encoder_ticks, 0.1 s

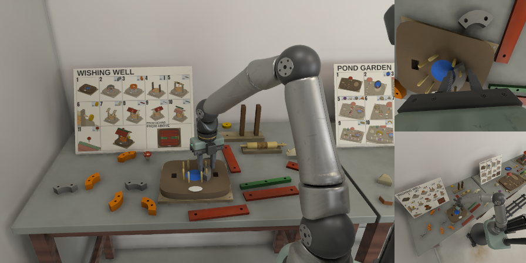R joints 51 27 25 108 -14 48 23, 459 -248 962, 1 0 -100, -66 -75 -1, 36. Torso joints 520. Camera 71 585 1611, 40 -78 -48, -89 -45 -1
2624,2350,2331,3273,1885,2596,2307,36,520

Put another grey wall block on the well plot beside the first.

2630,2322,2338,3256,1905,2639,2292,36,520
